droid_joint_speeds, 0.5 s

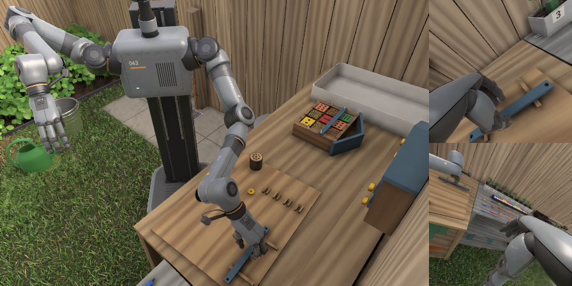R joints 51 126 -33 143 109 -46 28, 451 -260 324, 0 1 -100, 94 34 1, 96, tips 17 -13 122, 29 106 123, 6 107 125, -18 107 121. L joints 47 30 -37 61 14 -80 78, 732 306 52, 1 -1 -100, -65 -76 0, 31, tips 17 -23 124, 26 -70 125, 6 -70 125, -13 -40 66. Torso joints 630. Base. Camera 1196 232 946, -73 -1 -68, 3 100 -5

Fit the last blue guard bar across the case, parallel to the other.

[0.00, 0.00, 0.00, 0.00, 0.00, 0.00, 0.00, 0.00, 0.000, 0.000, 0.000, 0.000, 0.000, 0.000, 0.000, 0.000, 0.000, 0.000, 0.000, 0.000, -0.03, -0.03, -0.03, -0.06, -0.03, 0.07, 0.02, 0.68, 0.000, 0.000, 0.000, 0.000, 0.000, 0.000, 0.000, 0.000, 0.000, 0.000, 0.000, 0.000, 0.000, 0.000, 0.000, 0.000]
